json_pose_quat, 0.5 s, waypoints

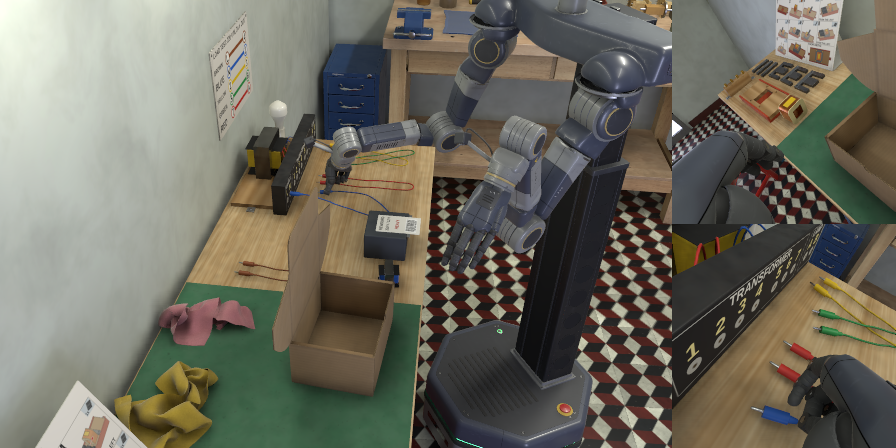R 469 -411 22, 28 0 -96, -41 -90 -12, 26, tips 16 18 107, 17 75 108, 6 44 74, -10 40 66, -21 39 60. L 448 302 305, 13 -17 -98, -78 -63 0, 96, tips 15 12 123, 21 -106 124, 4 -106 125, -13 -107 122, -28 -104 102. Base. Camera 1038 1193 1089, -29 -77 -57, -93 36 -1
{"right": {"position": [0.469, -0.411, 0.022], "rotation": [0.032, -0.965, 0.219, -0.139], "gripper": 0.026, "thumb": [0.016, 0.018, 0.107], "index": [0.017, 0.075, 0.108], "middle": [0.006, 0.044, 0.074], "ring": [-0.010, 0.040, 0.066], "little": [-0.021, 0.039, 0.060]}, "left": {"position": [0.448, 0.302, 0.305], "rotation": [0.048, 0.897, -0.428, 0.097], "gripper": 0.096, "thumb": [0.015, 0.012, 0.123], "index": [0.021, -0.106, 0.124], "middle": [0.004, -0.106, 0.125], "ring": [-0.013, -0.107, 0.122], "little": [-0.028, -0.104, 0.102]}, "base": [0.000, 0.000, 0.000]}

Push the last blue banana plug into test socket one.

{"right": {"position": [0.459, -0.421, 0.019], "rotation": [-0.043, -0.954, 0.209, -0.209], "gripper": 0.007, "thumb": [0.017, 0.031, 0.104], "index": [0.019, 0.056, 0.104], "middle": [0.007, 0.044, 0.072], "ring": [-0.010, 0.040, 0.064], "little": [-0.021, 0.040, 0.058]}, "left": {"rotation": [0.048, 0.897, -0.428, 0.098]}}
